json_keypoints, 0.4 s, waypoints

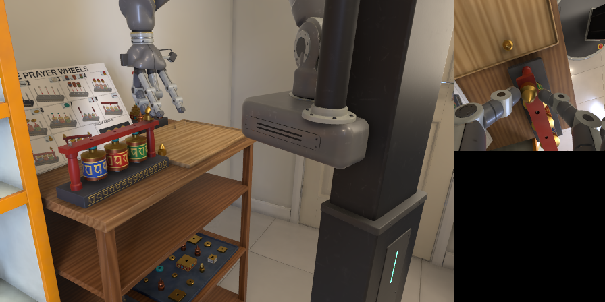R 485 208 176, -5 0 -100, -100 3 5, 26, tips 0 -26 176, 30 124 157, 0 24 178, -30 122 159. Base. Camera -381 669 396, 71 -62 -34, -65 -76 2
{"arm": {"points": [490.7, 208.5, 295.9, 507.7, 207.4, 174.9, 461.7, 208.7, 177.2], "thumb": [0.0, -25.8, 175.9], "index": [30.3, 124.3, 157.0], "middle": [0.0, 23.6, 178.1], "ring": [-30.3, 122.1, 159.3]}, "base": [0.0, 0.0, 0.000]}

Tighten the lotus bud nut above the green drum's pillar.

{"arm": {"points": [491.1, 208.1, 295.3, 502.3, 206.6, 174.6, 467.7, 209.4, 176.3], "thumb": [0.0, -19.7, 175.9], "middle": [0.0, 17.4, 178.1], "ring": [-30.3, 125.1, 157.3]}, "base": [0.2, 0.0, -0.001]}
